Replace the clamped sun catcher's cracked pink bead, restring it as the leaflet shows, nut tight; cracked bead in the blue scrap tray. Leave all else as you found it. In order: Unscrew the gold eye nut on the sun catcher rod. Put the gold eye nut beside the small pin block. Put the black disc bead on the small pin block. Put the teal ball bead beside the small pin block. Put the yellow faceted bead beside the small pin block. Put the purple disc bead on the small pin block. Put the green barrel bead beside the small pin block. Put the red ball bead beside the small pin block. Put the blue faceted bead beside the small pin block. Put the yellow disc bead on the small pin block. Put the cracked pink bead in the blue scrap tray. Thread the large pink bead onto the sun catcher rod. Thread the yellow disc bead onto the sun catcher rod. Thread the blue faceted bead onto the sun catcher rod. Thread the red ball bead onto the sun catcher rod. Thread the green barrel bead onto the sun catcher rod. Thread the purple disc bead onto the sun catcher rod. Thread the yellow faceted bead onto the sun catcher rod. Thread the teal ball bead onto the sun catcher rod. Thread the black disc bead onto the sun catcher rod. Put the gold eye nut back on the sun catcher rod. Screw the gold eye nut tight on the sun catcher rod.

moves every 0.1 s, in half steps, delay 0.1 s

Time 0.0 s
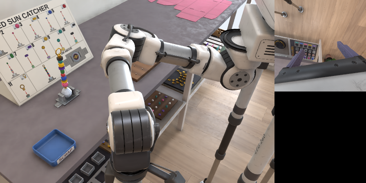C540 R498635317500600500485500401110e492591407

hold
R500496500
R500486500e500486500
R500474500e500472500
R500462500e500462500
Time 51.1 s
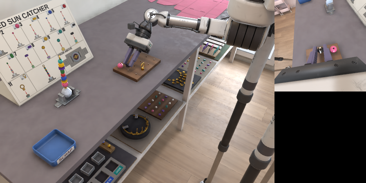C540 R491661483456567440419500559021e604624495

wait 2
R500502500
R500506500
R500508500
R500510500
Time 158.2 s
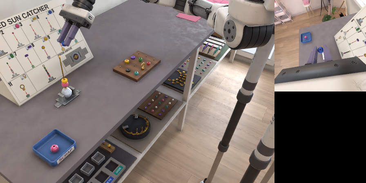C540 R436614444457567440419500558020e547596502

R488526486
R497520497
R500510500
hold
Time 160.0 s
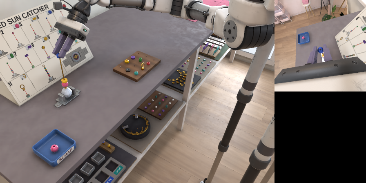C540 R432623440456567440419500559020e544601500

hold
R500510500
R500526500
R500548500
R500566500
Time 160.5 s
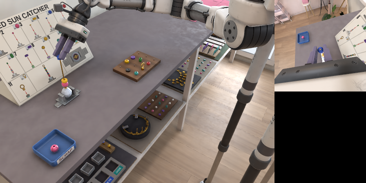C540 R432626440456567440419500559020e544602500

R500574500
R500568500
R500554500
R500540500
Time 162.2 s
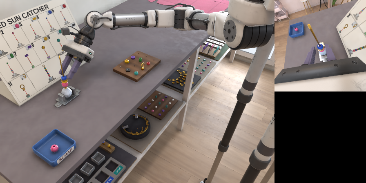C540 R435647444456567440419500559033e549613498

R566496563
R577500561
R585504557
R591508555
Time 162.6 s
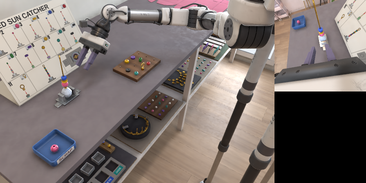C540 R450647458456567440419500559033e564614502

R594510554
R594510554
R594510554
R594510554
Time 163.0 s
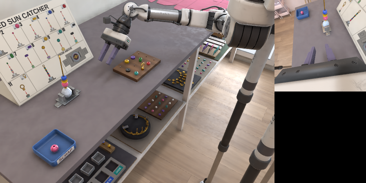C540 R471649470456567440419500559033e584617502

R594510554
R593510556500498500497
R593510556
R591512555
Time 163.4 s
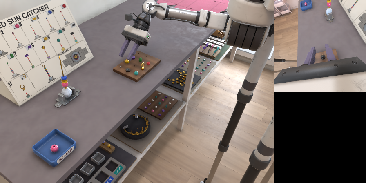C540 R491651482456567440419499559032e603619498

R588514552501500498500
R581520547
R562530537
R543538524
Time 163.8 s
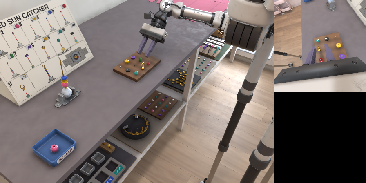C540 R509654493456567440419500559030e617619492

R523534514
R511524506
R504512501
hold
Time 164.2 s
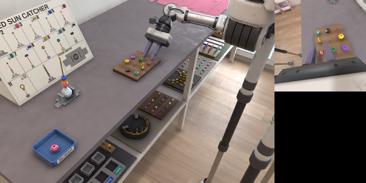C540 R514661496457567440419500559030e620621489

hold
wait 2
R500508500
R501518503
R501524503
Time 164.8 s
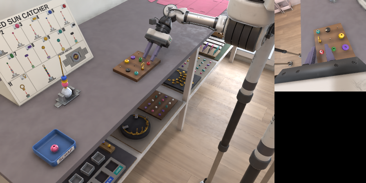C540 R514662496457567440419500558030e620621489

R500526500
R500522500
R500516500
hold
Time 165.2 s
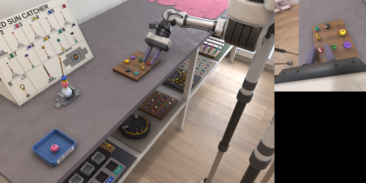C540 R514667496457567440419500559030e619623488

hold
R500500500500500500470
hold
hold
hold
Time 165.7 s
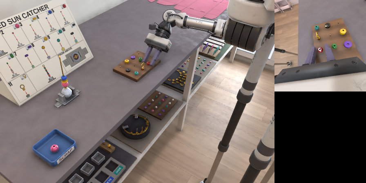C540 R514668496457567440419500559029e619624488

hold
hold
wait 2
R500486500
R498468499
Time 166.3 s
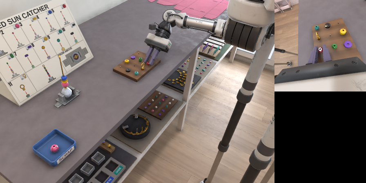C540 R514668496457567440419500559016e619624488

R493444496
R481428487
R461428472
R442436460
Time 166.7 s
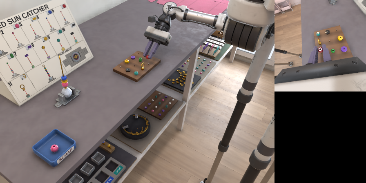C540 R512657495457567440419500559016e619619490

R429446452
R422452449
R421454447
R421454447
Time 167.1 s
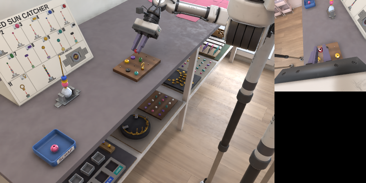C540 R497644485457567440419500558016e610615497

R421454447
R421454447
R421454447
R421454447
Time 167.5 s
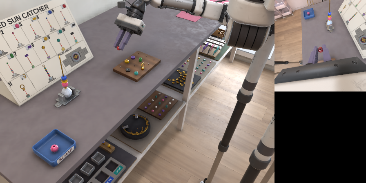C540 R480634473457567440419500558016e595609503

R421454447
R422454449
R422454447
R421456447
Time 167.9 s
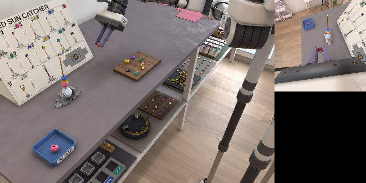C540 R463624461457567440419500558016e577602507

R417462446
R417470446
R422484447
R433496455
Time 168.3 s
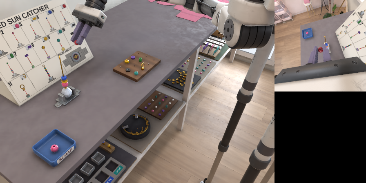C540 R445615449457567440419500558016e556595505

R450512467
R467524479
R483526488
R495520496
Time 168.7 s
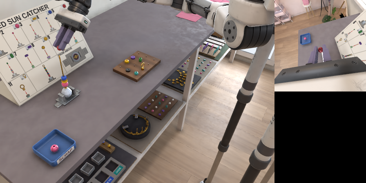C540 R433617441457567440419500558016e545594502

R499510502
hold
R500502500
hold
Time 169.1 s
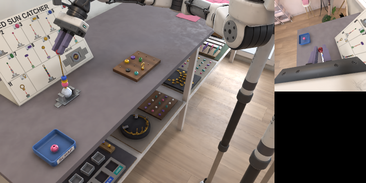C540 R432620440456567440419500559016e544595501

hold
hold
R500502500
R501504503
R501508503
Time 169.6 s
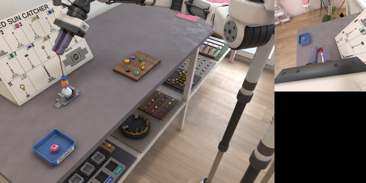C540 R432620440456567440419500559016e544596501

R500508500
R500508500
R500510500
R500510500
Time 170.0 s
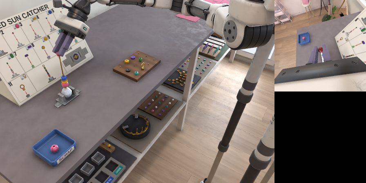C540 R432622441456567440419500559016e544596501

R500508500
R500506500
hold
hold
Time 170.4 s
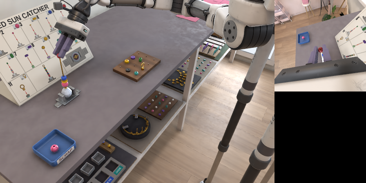C540 R432624440456567440419500559016e545597501

hold
R500514500
R500532500
R500556500
R500574500
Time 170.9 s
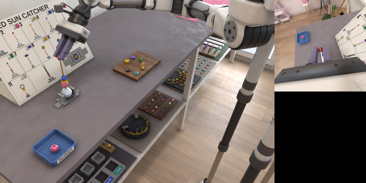C540 R433627440456567440419500558016e545599501

R500570500
R500554500
R500536500
R500522500501500498514
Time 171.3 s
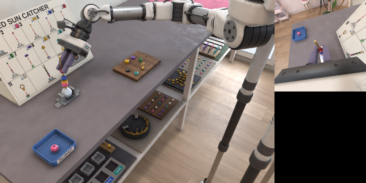C540 R432641441456567440419500559016e546607499

R500510500
hold
hold
hold
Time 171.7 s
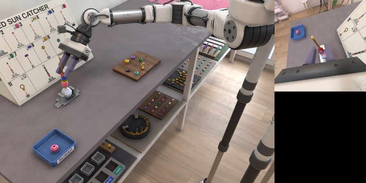C540 R432644441457567440419501559030e546608499

hold
R507498511
R517496525
R534492545
R548492560
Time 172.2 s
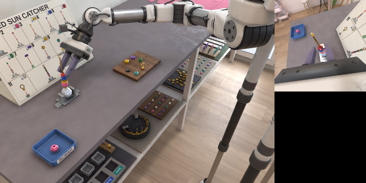C540 R434644443457567440419500559030e548608500

R559496565
R568502564
R576508563
R582514565
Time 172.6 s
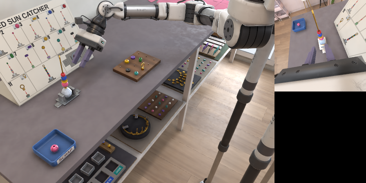C540 R447643457457567440419500559030e562609503

R584516565
R583514563500500500497
R583514563500500500497
R583516563
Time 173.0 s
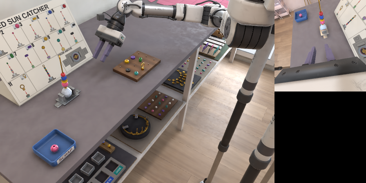C540 R465646471456567440419500559030e581612504

R583514563
R583514563
R585516563
R583516563
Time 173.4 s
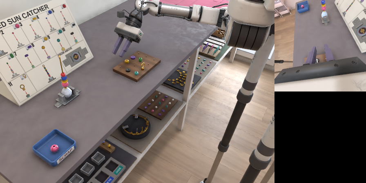C540 R483649485456567440419500559027e597614501

R578520559
R571526554
R554534541
R536538526
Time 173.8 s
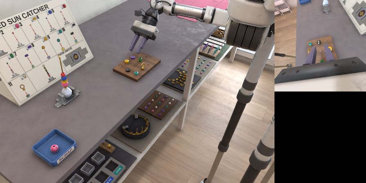C540 R500653498456567440419500559027e609616497

R518534514
R508522507
R503510503
hold
